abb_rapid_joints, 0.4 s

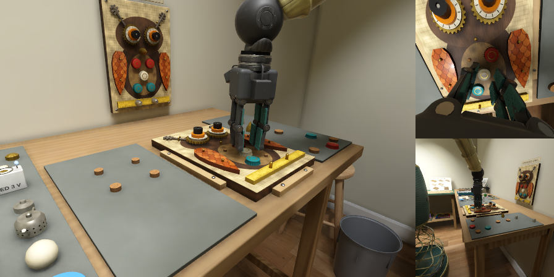R joints 148 35 31 125 -58 -55 83, 587 -190 835, 0 0 -100, -46 -89 0, 33. Torso joints 425. Camera 288 202 1008, 69 -64 -34, -67 -74 3
MoveAbsJ [147.5,35.4,31.1,125.4,-57.9,-55.3,83.2], vmax, fine, tool0;
g_MoveTo 33.2;
Set_torso [425.4];

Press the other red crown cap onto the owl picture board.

MoveAbsJ [153.5,46.2,28.3,128.0,-61.1,-63.3,68.0], vmax, fine, tool0;
g_MoveTo 37.3;
